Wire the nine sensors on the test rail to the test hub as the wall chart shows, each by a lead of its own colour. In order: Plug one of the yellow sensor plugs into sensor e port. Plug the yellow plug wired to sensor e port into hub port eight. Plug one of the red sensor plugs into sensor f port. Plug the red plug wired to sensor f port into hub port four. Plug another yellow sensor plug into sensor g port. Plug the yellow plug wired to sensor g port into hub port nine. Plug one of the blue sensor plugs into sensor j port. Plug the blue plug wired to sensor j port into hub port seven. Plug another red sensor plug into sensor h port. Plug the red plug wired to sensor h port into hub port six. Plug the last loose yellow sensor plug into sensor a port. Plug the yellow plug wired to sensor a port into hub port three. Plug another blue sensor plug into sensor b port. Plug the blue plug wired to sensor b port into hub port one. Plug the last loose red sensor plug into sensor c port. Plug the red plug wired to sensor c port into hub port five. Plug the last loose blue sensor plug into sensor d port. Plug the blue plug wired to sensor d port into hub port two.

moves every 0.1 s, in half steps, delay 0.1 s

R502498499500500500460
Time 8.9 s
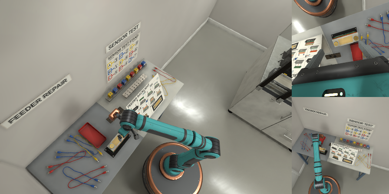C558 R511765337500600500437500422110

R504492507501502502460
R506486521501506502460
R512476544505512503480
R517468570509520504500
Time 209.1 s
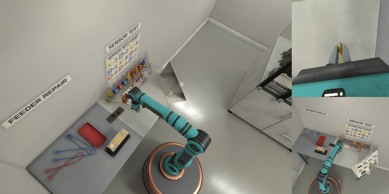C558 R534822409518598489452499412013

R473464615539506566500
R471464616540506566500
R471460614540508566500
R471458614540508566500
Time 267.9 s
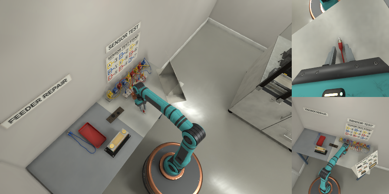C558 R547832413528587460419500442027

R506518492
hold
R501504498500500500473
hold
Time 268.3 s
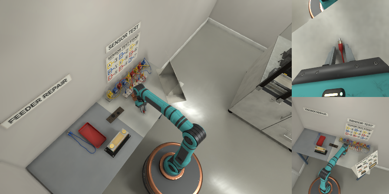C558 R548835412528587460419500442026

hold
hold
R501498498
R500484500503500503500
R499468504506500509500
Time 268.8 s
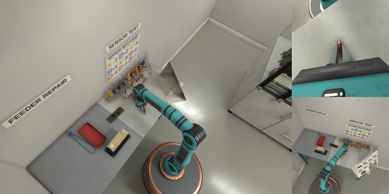C558 R548835412528587460419500442012

R496444516512500520500
R493430529515498533500
R487430545517496549500
R484438556519494561500
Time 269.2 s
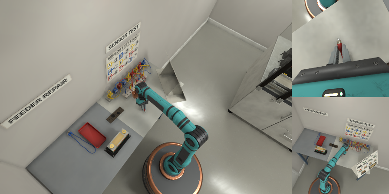C558 R547828415519592465419495441012

R479450570523492568500
R475458577526490574500
R473462584530490575500
R472462588536490573500
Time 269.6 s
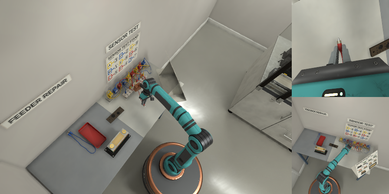C558 R544821425488596476428475436012

R471460593542492572500
R470460597547494568500
R467458602553496565500
R469456608557498559500
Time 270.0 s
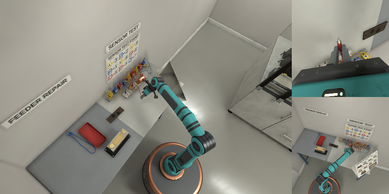C558 R540815439454589494442465426012

R468454612563502556500
R468452618567506550500
R464452621570512543500
R463456624570518535500
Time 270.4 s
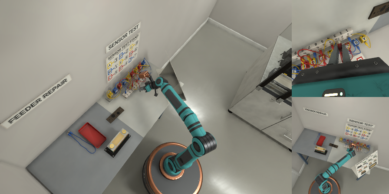C558 R535808456431570519451475416012

R461472618565520526500
R461494608554520516500
R463526587537518507500
R465550563521512501500
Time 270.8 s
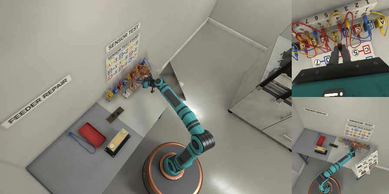C558 R529805474426550545446495416012

R473558538
R482550519501504498500
R491534506
R496518501
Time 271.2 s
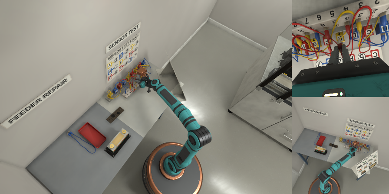C558 R525812480428548550443500418012

hold
hold
hold
hold
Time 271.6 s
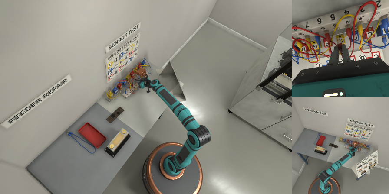C558 R524815481429548551442500419012

R499502498
R498508499
R498518499
R498526499
R499530498
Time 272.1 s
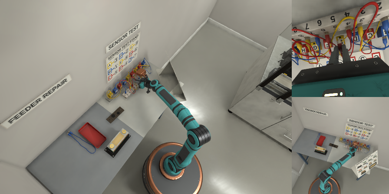C558 R524816481429548551442500419012

R501528498
R501522498
R501518498
R499514498
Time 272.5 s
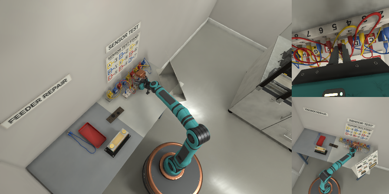C558 R524821481429548551442500418012

R499514498
R499514498
R501518498
R501520498
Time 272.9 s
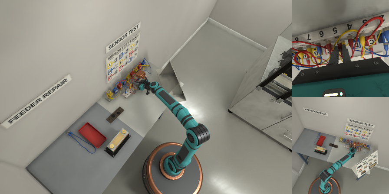C558 R524823481428548551442500418012

R501522498
hold
hold
hold
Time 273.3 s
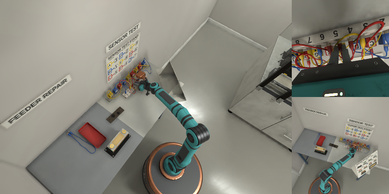C558 R524824481428547551442500418012

hold
R499506498497500497514
R501498498497500497509
R507484494
R515476488
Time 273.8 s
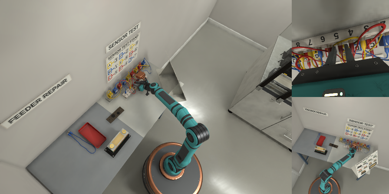C558 R524826481428548551442499419021

R524470481502500499500
R531460475504502501500
R531438463509500504500
R524420450511498503500
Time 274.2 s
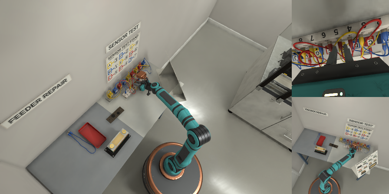C558 R527822479429548551442500419021

R496410433515490502500
R464412414520482497523
R430424395526468489500
R406438380532458479500
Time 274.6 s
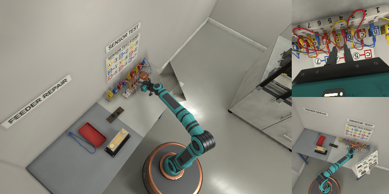C558 R528810471426544552445505417030

R396456377536448472500
R397468381541444466500
R401478386542442464500
R404484391544442463500
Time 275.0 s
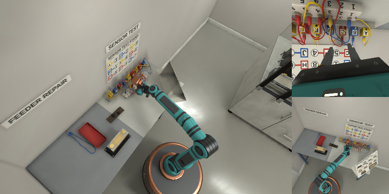C558 R513803453421545542467526409044

R405490393542442464500
R405494395542442464500
R407496394544440465500
R407498394544440465500
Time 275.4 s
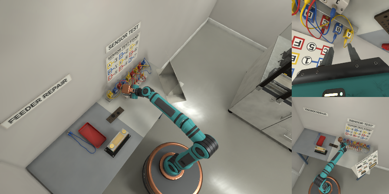C558 R499801438420553530501550413044

R409498394545440467500
R409502394545440467500
R408502396545440467500
R408504396545440467500
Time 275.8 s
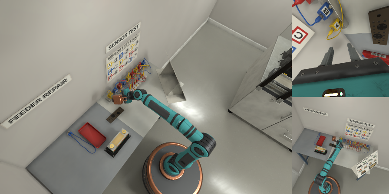C558 R485801422423561519535565432044

R408504398546440469500
R410506398546442469500
R411508400546442471500
R411506400546442471500
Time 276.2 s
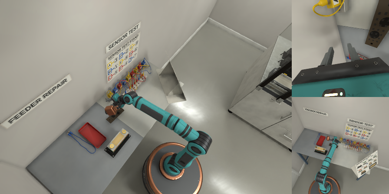C558 R471802407430570512563569464044

R411508400548442470500
R409510400548442470500
R409510400548442472500
R409512400548442472500
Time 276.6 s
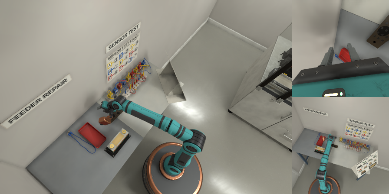C558 R459803394437577511577563498044

R409512400548444472500
R406514399550444472500
R406518399550446472500
R405520399551446474500
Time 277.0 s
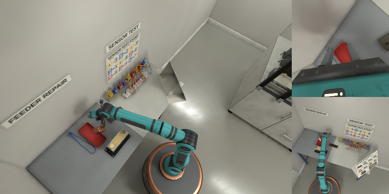C558 R445805380446583514581547536044

R399528395551446474500
R392534392547448475500
R390548393539456477500
R396558400530464481500
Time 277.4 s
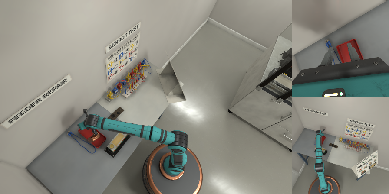C558 R428810362454586523569518570044

R415566422519476485500
R437568442510484489500
R461558469504492491500
R477542485
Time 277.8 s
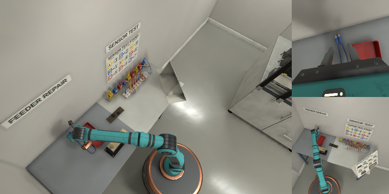C558 R413820349458586528558502582044

R490524494
hold
hold
hold
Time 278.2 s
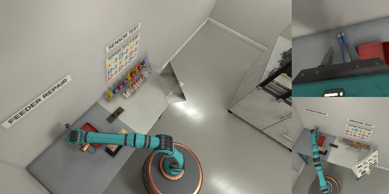C558 R410826347460587528556500583044

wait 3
R503496503
R505496503
hold
hold
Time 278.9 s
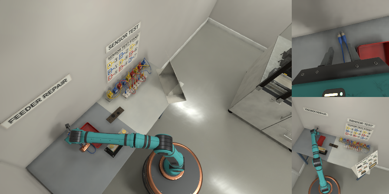C558 R410826347460587527556500583044

hold
hold
R500508500500502500472
R498520501500504500500
R496530501
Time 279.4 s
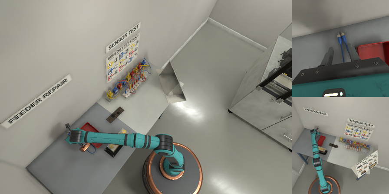C558 R410826347460587528556500583041

R498534501
R500532500
R502530499
R502524499
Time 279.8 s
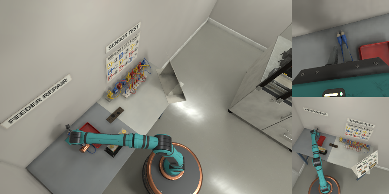C558 R409831348460587528558500582016

R502518499
R499508498500498500500
R498502492500496500500
R492500486500492500500
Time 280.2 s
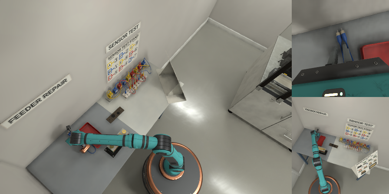C558 R409835347460587528558500582016

R488498478500490500500
R485498475500488500500
R484496473500488500500
R488496478500488500500
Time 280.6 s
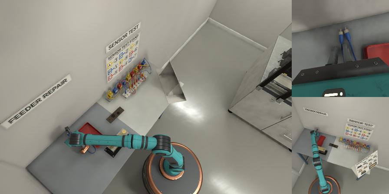C558 R407835345459587526554500584016

R493496483500490500511
R498496492
R504496499
hold
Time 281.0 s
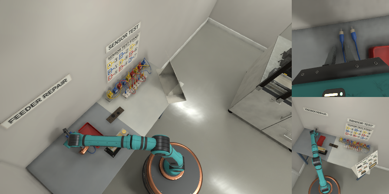C558 R405835342458587524550499587027

hold
hold
hold
hold
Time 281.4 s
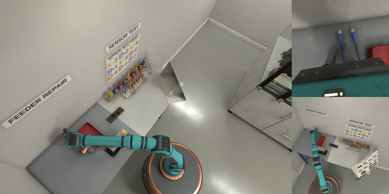C558 R406835342458588524549499587027

R502496501
hold
hold
hold
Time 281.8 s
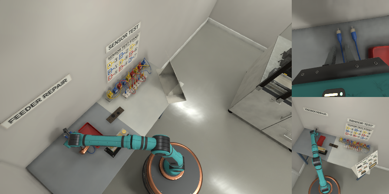C558 R406835342458588524549499587027

hold
hold
hold
R495496505
R489496511498502501500
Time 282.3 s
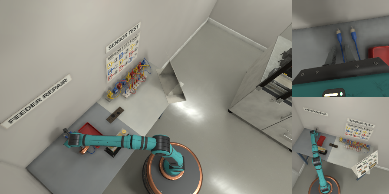C558 R406835342458588524549499587027

R479498516
R475498521
R473498522501502502500
R473498522501504502500
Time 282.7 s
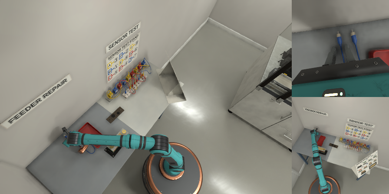C558 R404835344458588524549500587027

R478500518
R483498513
hold
hold
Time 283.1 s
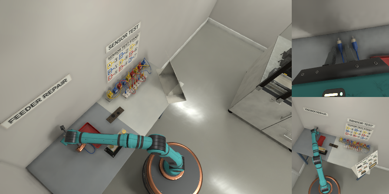C558 R399835347458588524551500586027

R499498502500500500473
R501498502
hold
hold
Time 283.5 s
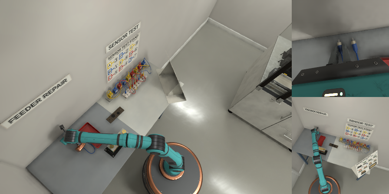C558 R398835348458588525551500586013

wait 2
R504478499501500504500
R504454499500500506500
R507416502501502512500
R510382508498504517500
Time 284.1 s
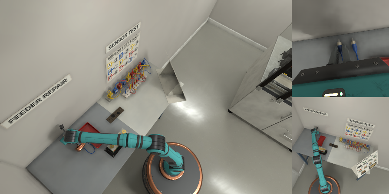C558 R398833347457587525551501586013

R514354515496512524500
R520334520491520529500
R524320527487530535500
R529312531479536539500
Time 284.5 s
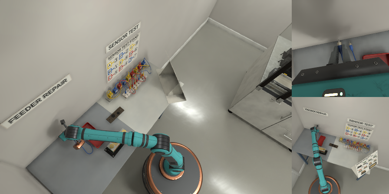C558 R400812350449582526556509582013

R532308535476542542500
R535308538472542543500
R535308538471542545500
R535310538469542546500
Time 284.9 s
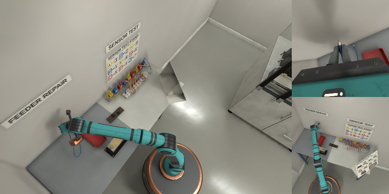C558 R404784355438574528568531567013

R534312534463540547500
R533314530455538547500
R530322527441536549500
R527330524427532551500
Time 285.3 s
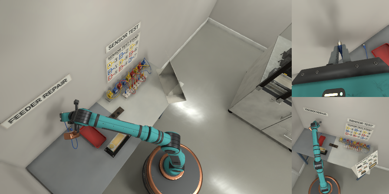C558 R409756360428563529569559543012

R524340518414528550500
R520352513406522550500
R517366508400518545500
R516380506399514542500
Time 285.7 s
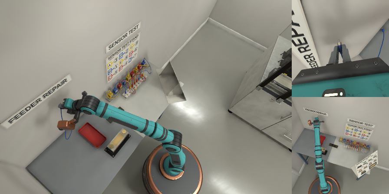C558 R412733362417553515554584501012

R521384503404506536500
R528384505409500533500
R539372506422494533500
R551358511431490535500
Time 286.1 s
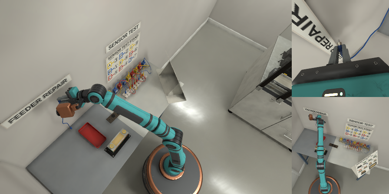C558 R414718363409541498538584461012

R564346516440486537500
R577340518443484536500
R591348523447484535500
R605360528449488532500
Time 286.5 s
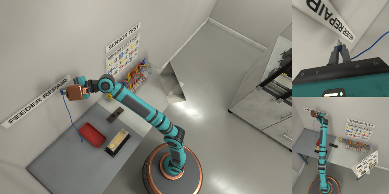C558 R422696365404521482528571435012

R625382535457492526500
R641404541466498520500
R661430550478508512500
R675452556487516506500
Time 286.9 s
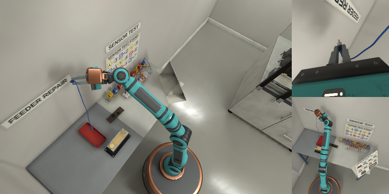C558 R442676370403500474521556420012

R690472561494522500500
R702486564497526497500
R708498566499530496500
R713508569499532496500
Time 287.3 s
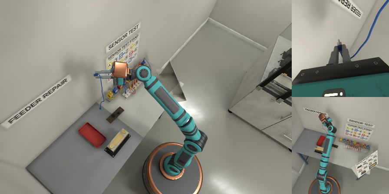C558 R470672379401497484512553416012

R713524567498536494500
R708540564496536493500
R699568560494538491500
R689592555491538490500
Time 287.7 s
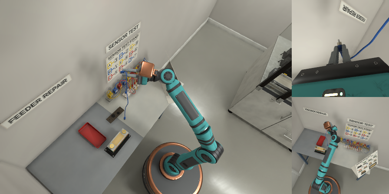C558 R501675389400499501499551414012

R675622550488538487500
R661644544484536486500
R645662538481534484500
R630670535479530485500
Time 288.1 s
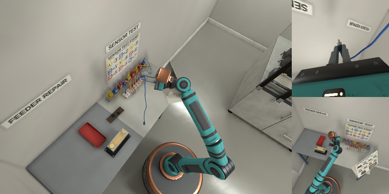C558 R527692397402504519485546413012

R612670532479528483500
R594666533479524485500
R567656542479520485500
R538646558480516487500
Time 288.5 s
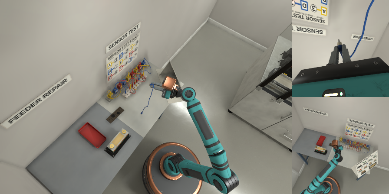C558 R544717401406513531476538411012

R502630582480510487500
R470616605478506487500
R440598624478500489500
R420586635480498489500
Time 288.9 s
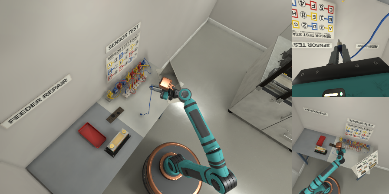C558 R545737413409523535473530409012

R408576643483496490500
R400570645485494492500
R398570644486494493500
R399572641486494495500
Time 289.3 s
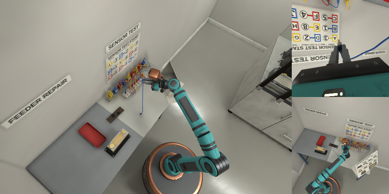C558 R531749435410531530476523405012

R401578639486496495500
R402586636488496495500
R406594629488498493500
R412600619488498493500
